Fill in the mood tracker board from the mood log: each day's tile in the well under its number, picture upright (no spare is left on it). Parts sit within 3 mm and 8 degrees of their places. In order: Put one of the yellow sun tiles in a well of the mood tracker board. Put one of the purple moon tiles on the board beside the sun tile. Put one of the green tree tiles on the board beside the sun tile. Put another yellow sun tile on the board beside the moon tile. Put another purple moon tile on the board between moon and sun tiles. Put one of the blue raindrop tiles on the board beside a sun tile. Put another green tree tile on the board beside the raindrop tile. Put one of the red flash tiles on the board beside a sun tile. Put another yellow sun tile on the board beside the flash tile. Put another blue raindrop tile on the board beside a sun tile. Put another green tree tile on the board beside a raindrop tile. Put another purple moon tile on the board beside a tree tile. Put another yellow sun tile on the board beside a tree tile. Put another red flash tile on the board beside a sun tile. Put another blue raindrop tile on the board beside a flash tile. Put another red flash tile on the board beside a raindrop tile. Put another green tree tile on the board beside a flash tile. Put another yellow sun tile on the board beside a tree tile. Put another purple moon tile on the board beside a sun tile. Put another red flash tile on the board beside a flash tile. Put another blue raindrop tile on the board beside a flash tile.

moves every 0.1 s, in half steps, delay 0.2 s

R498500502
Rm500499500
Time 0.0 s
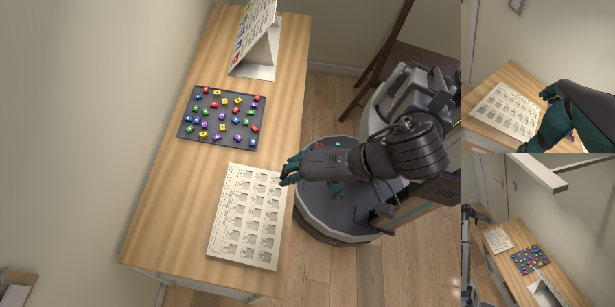C561 R540641302500600500405500531093t515490622i521603619m504605623r487605619l472601598e580604314

R499498504i498500500m500485501r500493502l500498501
R499498504i496500500m500461494r500464501l501481507
Ri495500500m501442477r501442485l504457503
Rm502448466r503438464l509439482
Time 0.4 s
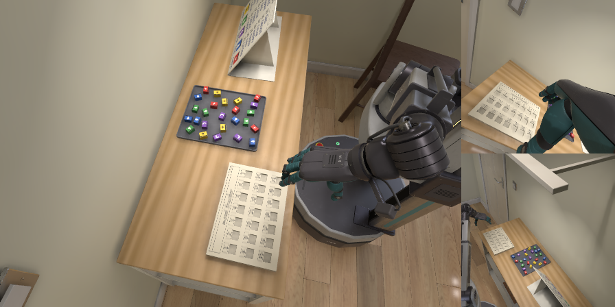C561 R540641302500600500405500531093t515490622i520603619m504597624r487602621l472600599e580604314

Rm502469470r504460461l509451468
Ri499500500r503483471l507473470
Rm501497493r501497489l503492483
Rr500499495
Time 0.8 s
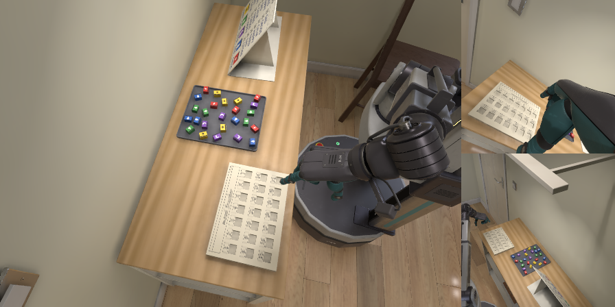C561 R540641302500600500405500531066t515490622i516603619m506538591r491534587l480537582e580604314

R498496502r500499497
R498488502l501500498e500488498
R499478504l501500499e500480498
R499470504e502470500
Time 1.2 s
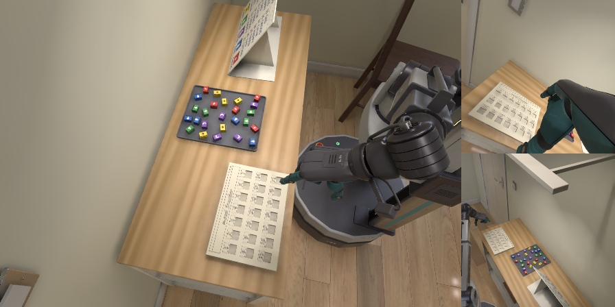C561 R540641302500600500405500531065t515490622i516603619m506537587r491532579l481532572e580604314

R499462504e500464498
R498452502e498454498
R498444502e498446498
R498444504e500446498
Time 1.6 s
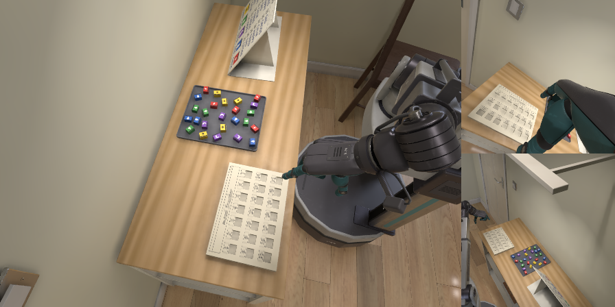C561 R540633302500600500405500531065t515490622i516603619m506537587r491531579l482532571e581598314

R499452504e500454498
R500458502e500458498
R500454502e500456498
R498460504e500460498
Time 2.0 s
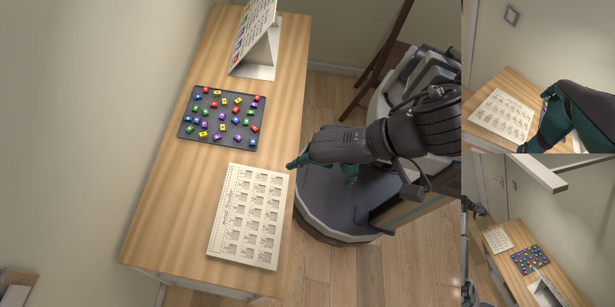C561 R540622302500600500405500531065t515490622i516603619m506537587r491531579l482532571e580586314

R498462504e500462498
R498458504e500458498
R500454502e500456498
R500462502e500462498
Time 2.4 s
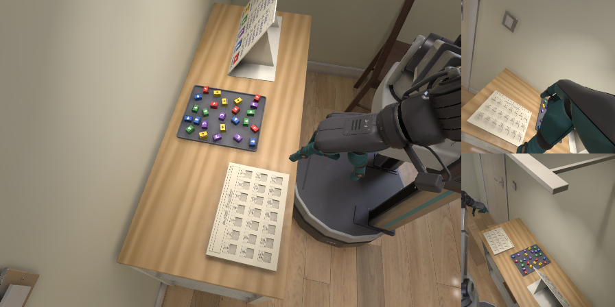C561 R540613302500600500405500531065t515490622i516603619m506537587r491531579l482532571e580577314

R498462504e500462498
R498456504e500456498
R498456504e500456498
R500454502e500454498
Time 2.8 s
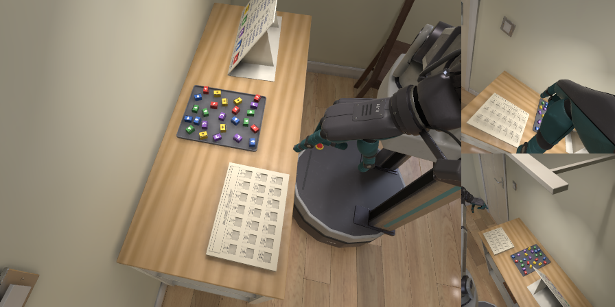C561 R540604302500600500405500531065t515490622i516603619m506537587r491531579l482532571e580569314

R500454502e502454498
R498456504e500458498
R498464504e498466498
R498464504e498466498
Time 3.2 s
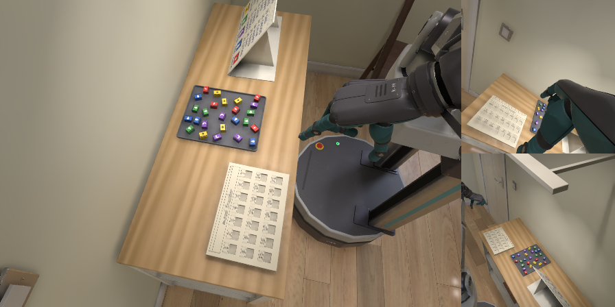C561 R540594302500600500405500531065t515490622i516603619m506537587r491531579l482532571e580559314

R499464504e500464498
R499468504e500468498
R498478502e502476498
R498488502
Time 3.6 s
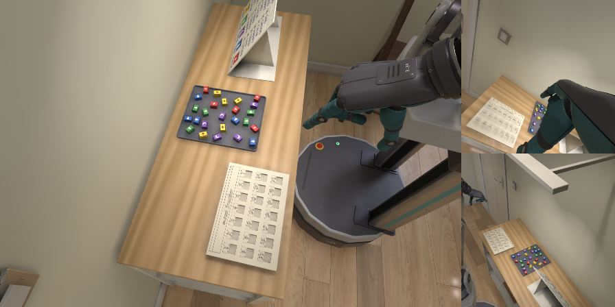C561 R540586302500600500405500531065t515490622i516603619m506537587r491531579l482532571e580551314

hold
hold
hold
hold
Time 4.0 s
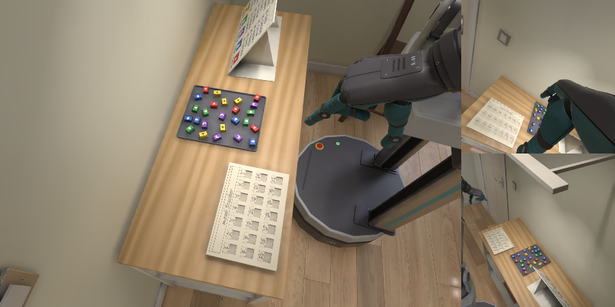C561 R540584301500600500405500531065t515490622i516603619m506537587r491531579l482532571e580548314

B498500500
B489503500
B475507500
B465509500
B465509501
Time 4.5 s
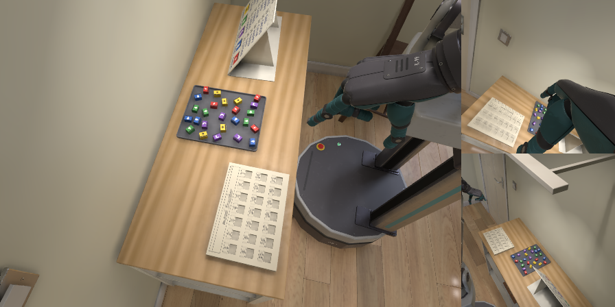C561 R542585300500600500405500531065t515490622i516603619m506537587r491531579l482532571e582548313

B475507501
hold
hold
hold
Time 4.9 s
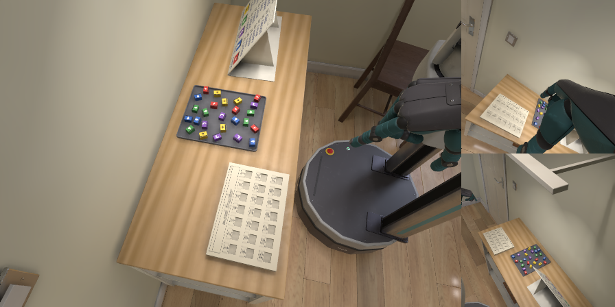C561 R555584292499600500405499531065t515490622i516603619m506537587r491531579l482532571e594548305

hold
R496508516500508500500t500501500
R481522538498516500500t500504500i500496501
R470534561498526500500t500508500i500493502
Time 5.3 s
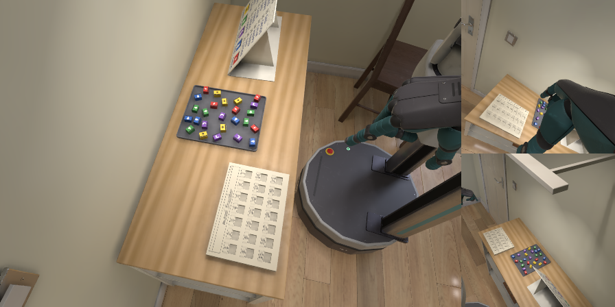C561 R553585293500600500405500532065t515490622i516603619m506537587r491531579l482532570e594548305

R464542574498532500500t500510500i500491503
R461546580498536500500t500511500i499493502
R461546580498536500500t500511500i499494502
R461548580500536500500t500511500i500493501
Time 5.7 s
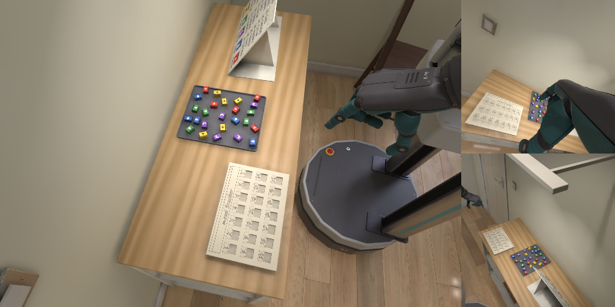C561 R547593306500600498414501550053t515499622i516596621m506537587r491531579l482532570e589554311

R461548580500536500500t500510500i500491501
R461546580500536502500t500507500i500489501
R463546580502536502500t500506500i500491501
R463548580502536502500i500491501
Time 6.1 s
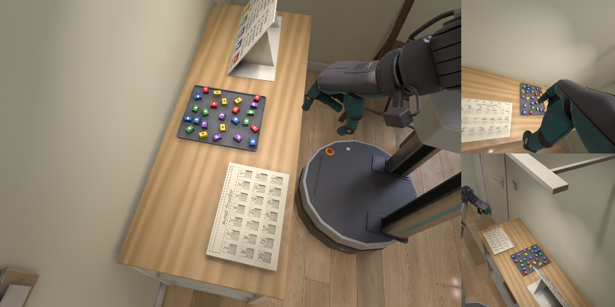C561 R538605325499600497433502574034t515512622i515585623m506537587r491531579l482532570e577565323

R461548580501536504500t500504500i500493500
R461548580501536504500t500505500i500492500
R461548580503536504500t500507500
R461548580503536504500t500507500i500496500
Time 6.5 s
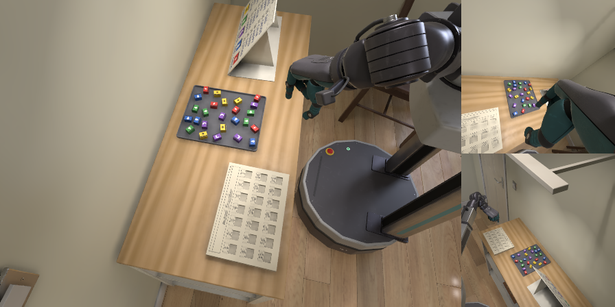C561 R531614339496600498452500588024t515517622i515575623m506537587r491531579l482532570e570572330

R462548578503536504500t500501499i500492499m500499499r500500499
R462548578503536504500t501514496i502480496m500498496r500499496l501499497
R461548580505536505500t500502500i500501500m500499500r500500499l501500500
R461548580505536505500m500500501l500500501
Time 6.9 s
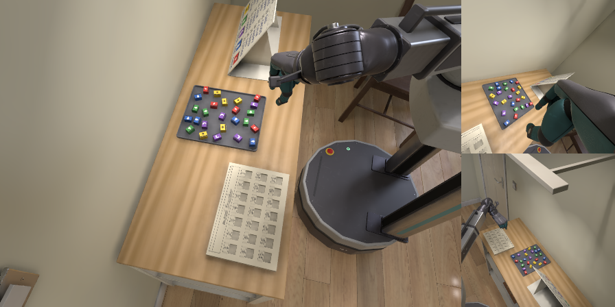C561 R521626358493600501481497598011t515524621i516564622m507536586r491531578l482532570e555584342

R461548580505534505500i499511502l500501502
R461548580507534505500
R462550578507536505500
R462550578507536507500
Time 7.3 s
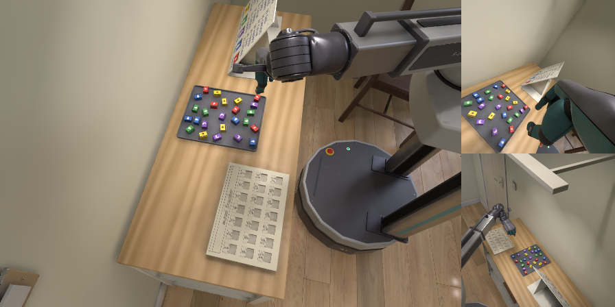C561 R513637376490599508508493599013t515525622i515570623m507536587r491532578l482532570e542594352

R461550580507534507500
R461550580509534505500
R461550580509534505500
R459550579509534505500
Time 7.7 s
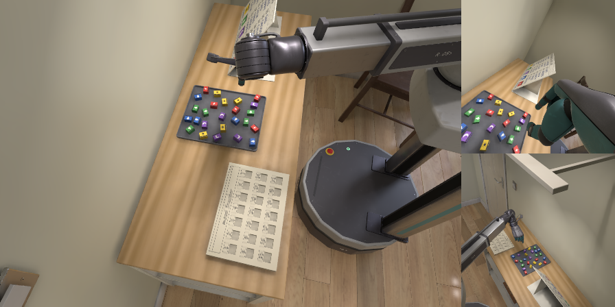C561 R506647391489598515532489594013t515525622i515570623m507536587r491532578l482532570e532602360

R459550579509534505500
R459550579511532506500
R462550578511532506500
R467542566510528503500
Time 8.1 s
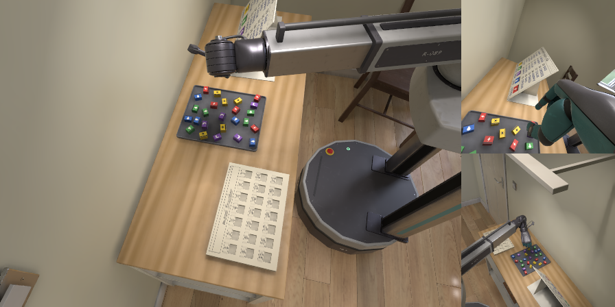C561 R497658408491597524555484582013t515525622i515570623m507536587r491532578l482532570e516614373

R475532551508520503500
R483522536506514503500
R491512523504508502500
R496504512
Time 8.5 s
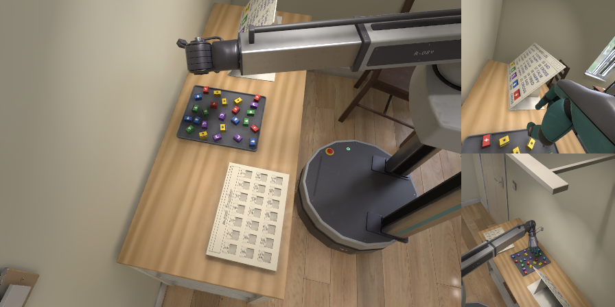C561 R490666421494594532570481569013t515525622i515570623m507536587r491532578l482532570e503624384

hold
R500500502500500500500
hold
hold
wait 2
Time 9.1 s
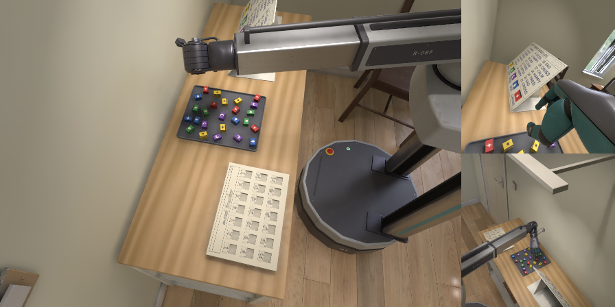C561 R489667423494594534572481567013t515525622i515570623m507536587r491532578l482532570e500626386

R499498504
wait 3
R504502502500496500500
R506506503498490500500
R510510501496482499500
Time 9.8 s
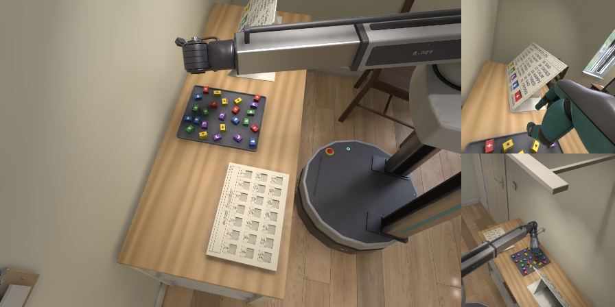C561 R489667423494594534571481567013t515525622i515570623m507536587r491532578l482532570e500626386

R512514500494474497500
R516518498492468497500
R518520500490466497500
R518520500490464497500
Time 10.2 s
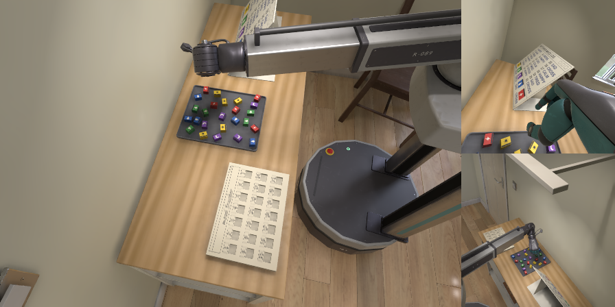C561 R491670423490595530560482578013t515525622i515570623m507536587r491532578l482532570e506627386

R518520500492462497500
R518522498493462495500
R516522500493464495500
R514522500493464495500
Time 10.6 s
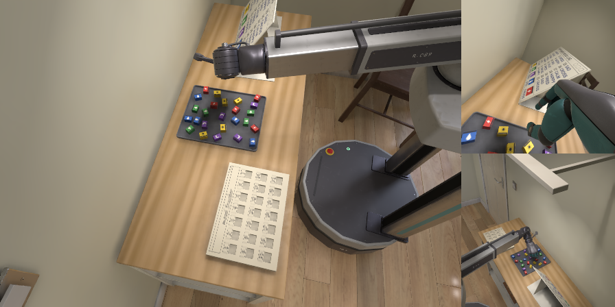C561 R495675422486597520535486592013t515525622i515570623m507536587r491532578l482532570e519629386

R514522500493464495500
R514522502493464493500
R514522502495464493500
R512524500495462493500
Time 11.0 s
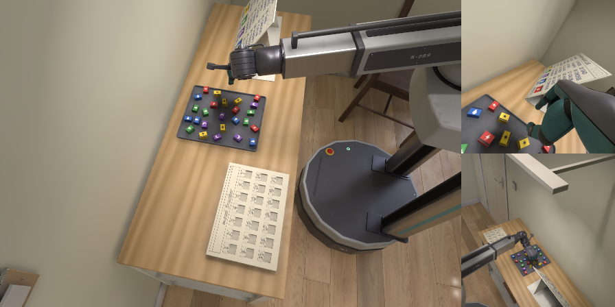C561 R498680421486598511508490599013t515525622i515570623m507536587r491532578l482532570e530631388

R512524500495462493500
R512524500495464493500
R510524501495464491500
R510526501497464492500
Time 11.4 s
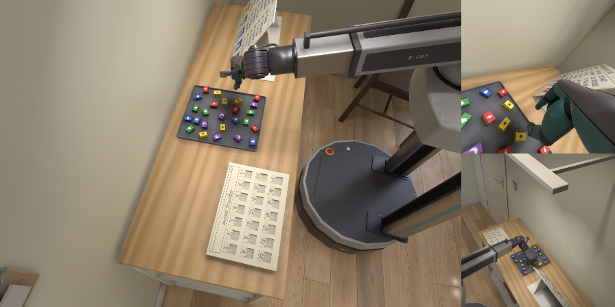C561 R501685420490599505480493598013t515525622i515570623m507536587r491532578l482532570e539634392

R510526499497464492500
R508522499499468494500
R506518501499472494500
R504516502499478494500
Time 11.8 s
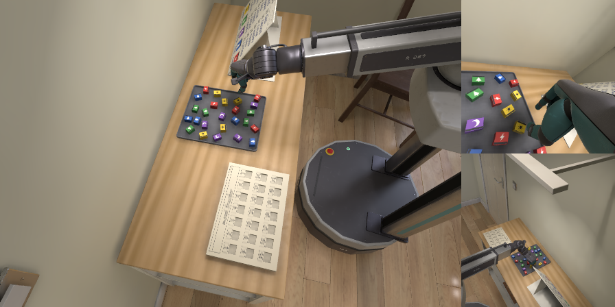C561 R504691420496600501454498589013t515525622i515570623m507536587r491532578l482532570e546637396

R502512500499484496500
R502506500500490498500
R502504502500494500500
hold
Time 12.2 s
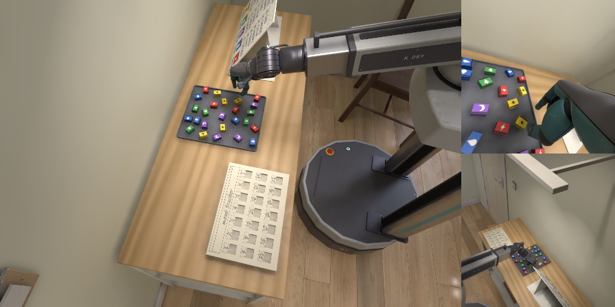C561 R505694419500600500441500581013t515525622i515570623m507536587r491532578l482532570e549639398

hold
hold
R498524500
R496546499
R496540499
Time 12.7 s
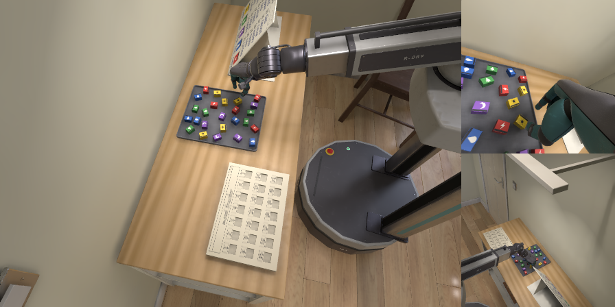C561 R505694420500600500439499579013t515525622i515570623m507536587r491532578l482532570e549639399

R496524499
hold
hold
hold
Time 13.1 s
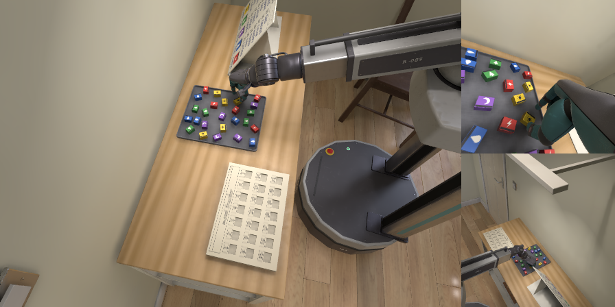C561 R504702419499600500439499580013t515525622i515570623m507536587r491532578l482532570e548646398

R500508500
R502516500
R500520500
R500518502t500503500i500496500
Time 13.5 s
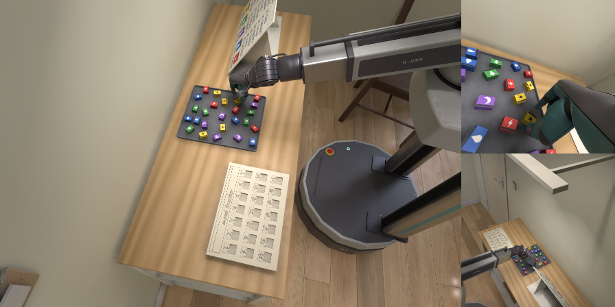C561 R504703419499600500439499580013t515525622i515570623m507536587r491532578l482532570e548647398

R500514502t500506500i500492499
R500510502
Rt500505500i501495499
Rt500505500i501496499
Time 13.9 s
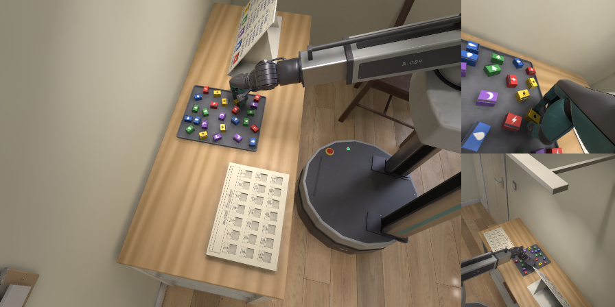C561 R504707419500600500439499580007t515529622i515565623m507536587r491532578l482532570e548650398

Rt500505498i500496499m500500499l501500500
Rt501510496i501490498m500499496r500499496l501499497
Rt502514494i502485496m500498496l502499496
Rm500498496r500499496
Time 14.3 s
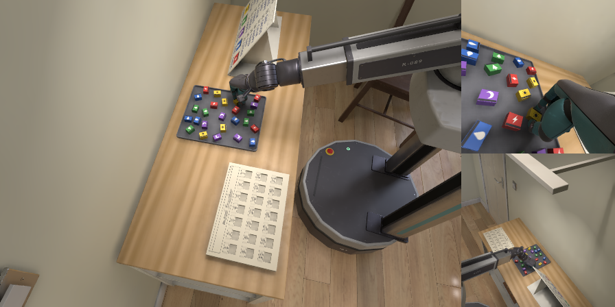C561 R504707419500600500439499580004t515531623i516563622m507536587r491532578l482532570e548650398

R500498502m500498496r500499496l502500496
R500492502m500498496r500499496l501499496
R500482500m500499496r500499496
R499474496m500499496r500499496l501499496
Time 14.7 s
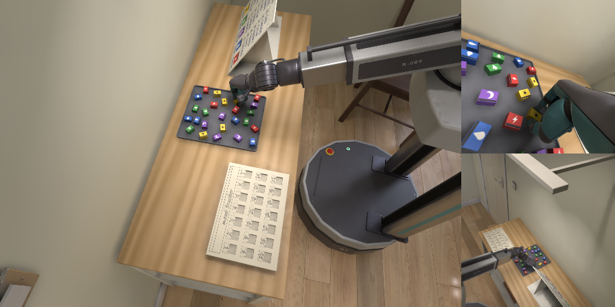C561 R504707419500600500439499580001t515532621i516561622m507534582r491531574l483531566e548650398

R497468490500496500500m500499496r500499496l501500496
R497466473500490500500m500499496r500499496
R498470455500488498500m500499496r500499496l501500498
R498476435500488498500m500500496r500500496l500501498
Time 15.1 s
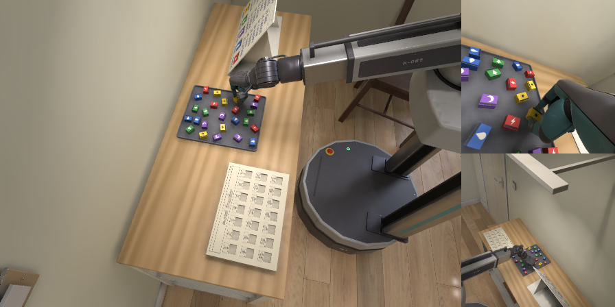C561 R504701417499600500438499578000t515532621i516561622m507532576r492529569l483530560e549644396

R496482419498486500500
R498484409498486500500
R496484403498486500500m500500497r500500497
R497490399498486500500
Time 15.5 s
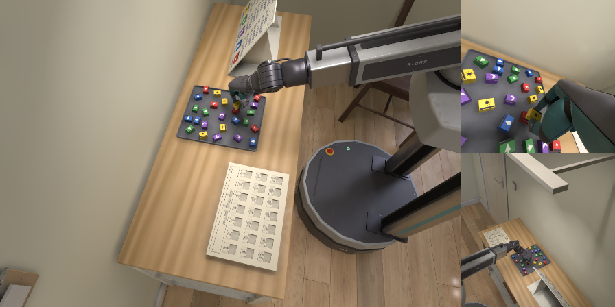C561 R504696403500600501431500573000t515532621i516561622m507532572r492529566l483531557e550641387

R497496399498486500500
R495500399500486500500
R495500399498486500500
R497500399498486500500
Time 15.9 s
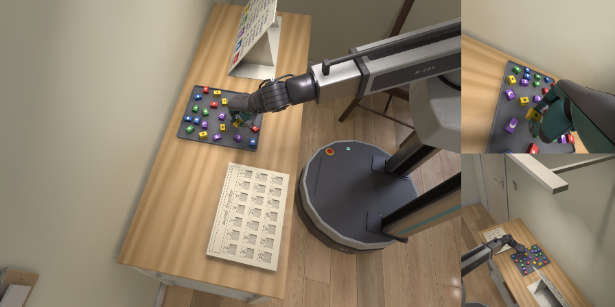C561 R503694381500600501424500565000t515532621i516561622m507532570r492529565l483531557e551639371

R497500401498486500500
R495500401498486500500
R495500399498486500500
R497502399498486500500
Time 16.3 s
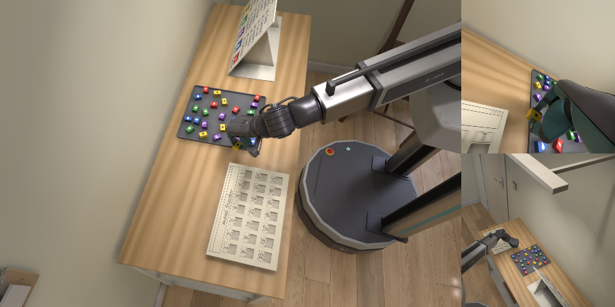C561 R503694358500600501418500557000t515532621i516561622m507532570r492529565l483531557e551639354

R497502401498486500500
R497500401498486500500
R495498399498486500500
R495500399498486500500
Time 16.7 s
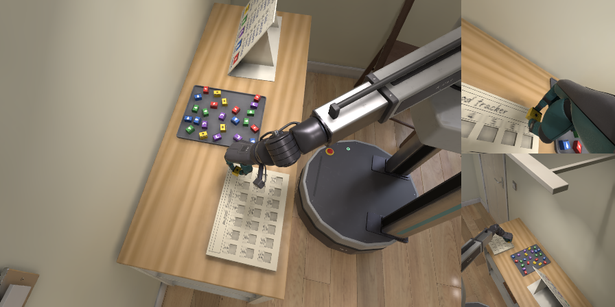C561 R502694336500600501412500548000t515532621i516561622m507532570r492529565l483531557e550640337

R495500399498486500500
R497500401498486500500
R497500401498486500500
R496504407498486500500
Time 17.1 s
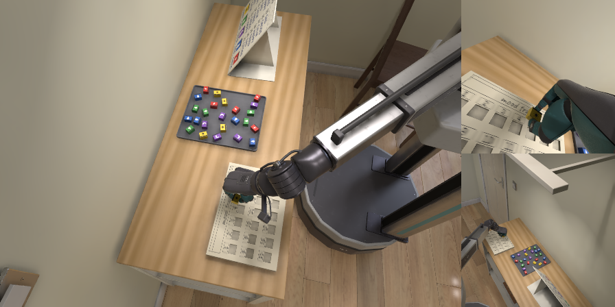C561 R502694313500600501408500539000t515532621i516561622m507532570r492529565l483531557e549640319

R497508417498486502500
R498514435500488502500
R498518451500488500500
R496516465498490500500
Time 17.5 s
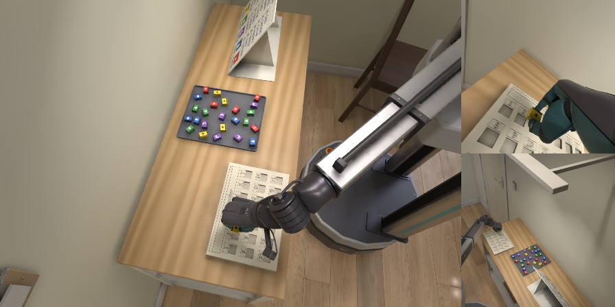C561 R501695292500600500404500529000t515532621i516561622m507532570r492529565l483531557e548641303

R499514480498492500500
R499510492
R498506498
hold
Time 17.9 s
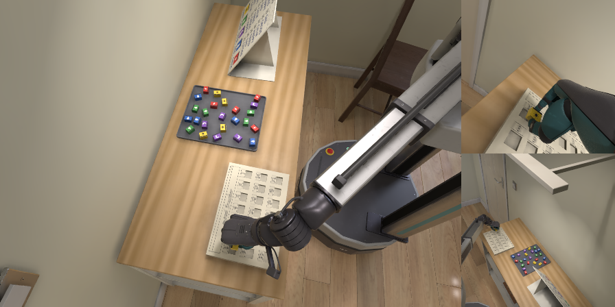C561 R501699284500600501402500522000t515532621i516561622m507532570r492529565l483531557e548644297

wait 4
R498500502
hold
hold
R494504501500502500500
